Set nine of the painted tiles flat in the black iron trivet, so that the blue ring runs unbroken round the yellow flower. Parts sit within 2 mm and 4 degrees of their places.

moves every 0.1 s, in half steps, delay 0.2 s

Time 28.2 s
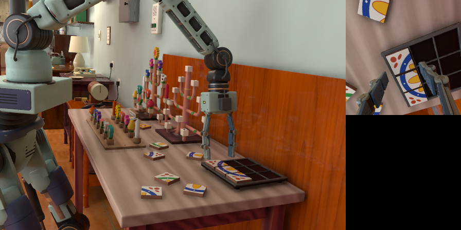C512 R538577502507599486596498529070e468450502

R457504585513548504500
R461508576512544501500
R473514557510534501500
R484514533506520500500
R492510514504510501500
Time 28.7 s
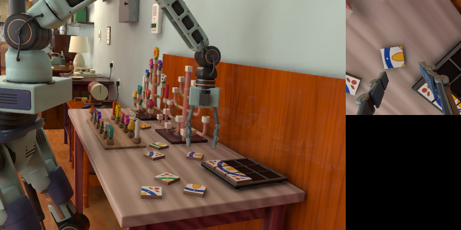C512 R526578527500600498598499479070e466446513

hold
hold
hold
R499512502500498500500
R497524503499498502500
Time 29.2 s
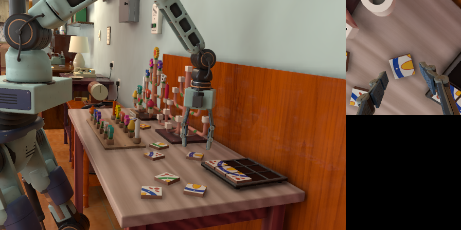C512 R525579530500600500596500473070e466446513

R498530501
R500530500
R500522500
R498514499
hold
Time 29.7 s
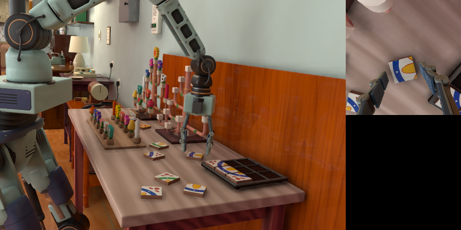C512 R524585530499600500596501473070e468450514

hold
R502500501500500500475
hold
R500502500
hold
